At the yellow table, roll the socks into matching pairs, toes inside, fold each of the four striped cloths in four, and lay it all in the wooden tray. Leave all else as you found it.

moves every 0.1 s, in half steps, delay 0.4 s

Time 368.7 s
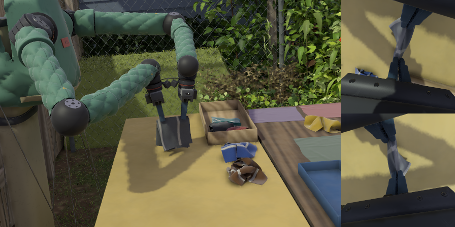C516 R479635708516599501511499401002e409593599 L501635710484599498489500599005e496547833

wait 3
R502486508500492500500 L500486515500492500500
R507474517500482500500 L503474529500482500500e500490521
R513462527500474500500 L509460548500474500500e500478546
R518454536500468500500 L512454557500468500500e499476555
R523456541500464500500 L514454565498466501500e496484566
R526460542500464500500e549486522 L514458565498466501500e493484563
R525468547503464501500e549492529 L515468569500464500500e491488566
R526474548502466499500 L516474570500466500500e489492564
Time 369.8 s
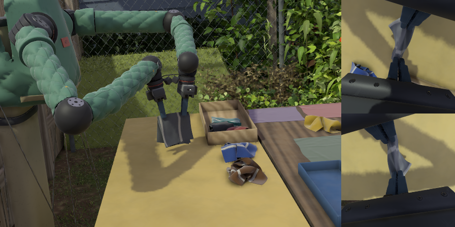C516 R481631710516599503522500402002e413592600 L502631715485599497478500598005e496544839

R528486554499468498500 L516486577500466500500e486498569
R531486559497470497500 L519488580499470498500e482496575
R534490567497470497500 L521490586497470497500e479498580
R536488573498470494500 L522488589497470497500e474498584
R536492579498470494500 L520492596499470496500e470500585
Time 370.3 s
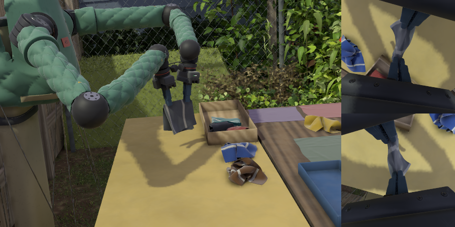C516 R488622722513599509552501415002e425590607 L506622733487599492449501586005e494537859

R539490582497470497500 L520492596499470496500e469500579
R541490583497470497500 L525492597499470496500e465500580
R544492585499470496500 L525494597497470497500e461502582
R544494587498472494500 L525496597497470497500e459508576
R545492589498472494500 L527492596499470496500e459502570
